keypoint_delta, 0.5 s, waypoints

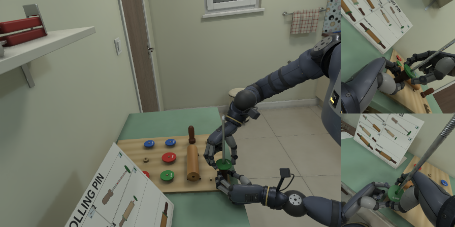R 117 521 615, 4 95 -31, -99 0 -14, 48, tips 15 11 124, 24 74 125, 6 75 126, -10 42 59, -22 40 54. L 120 567 610, -41 5 91, 91 2 41, 18, tips 16 -29 124, 24 -62 125, 6 -62 125, -10 -43 56, -22 -42 50. Base. Camera 629, -5 45 89, 99 11 0

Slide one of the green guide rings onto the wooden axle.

R499504500510500502490500499t500494500i500505500m500506500r500499500l500500500 L500502500486501493513501506t500482495i498508497m499509497r500500500l500500500 B500500500
